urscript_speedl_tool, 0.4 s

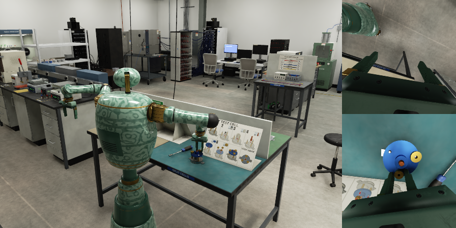R 207 860 1750, 0 100 -1, -95 0 31, 28. L -791 652 1933, 0 100 0, -86 0 52, 110. Base. Camera 1839, 0 31 95, 100 1 0

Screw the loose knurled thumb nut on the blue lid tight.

speedl(in_tool([0.000, 0.000, -0.001, 0.00, 0.00, -0.02]), a=5) # right
rq_move(219) # right
speedl(in_tool([0.000, 0.000, 0.000, 0.00, 0.00, 0.00]), a=5) # left
rq_move(0) # left
set_base([0.000, 0.000, 0.000])
